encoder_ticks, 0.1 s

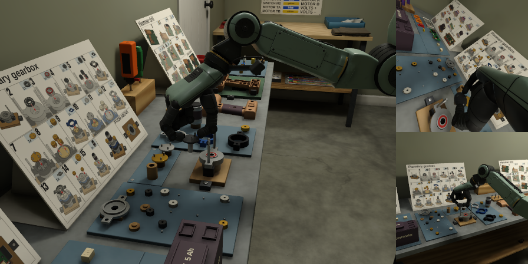R joints 14 9 102 14 -75 -22, 620 -65 83, 2 0 -100, 99 16 2, 18, tips 22 30 130, 23 80 131, 8 54 76, -14 52 67. Torso joints 766. Camera 753 659 437, -19 -89 -42, -98 21 0
2205,2145,3208,2208,1193,1792,18,22,30,130,23,80,131,8,54,76,-14,52,67,766

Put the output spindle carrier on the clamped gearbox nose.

2220,2091,3271,2216,1179,1781,3,23,40,126,25,70,127,8,53,77,-13,51,68,766
